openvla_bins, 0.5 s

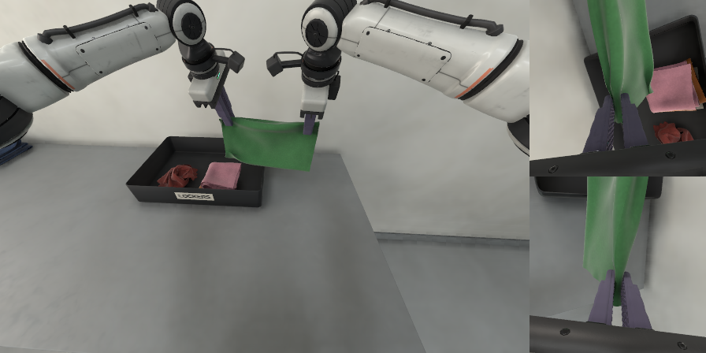R 123 -138 499, 12 35 93, 20 -92 33, 11. L -108 -175 538, 12 35 93, -21 92 -32, 12. Base. Head 6 43. Camera 511, 0 -73 -68

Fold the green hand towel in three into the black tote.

98 114 142 141 132 131 11 100 110 147 142 132 131 12 128 128 128 128 128
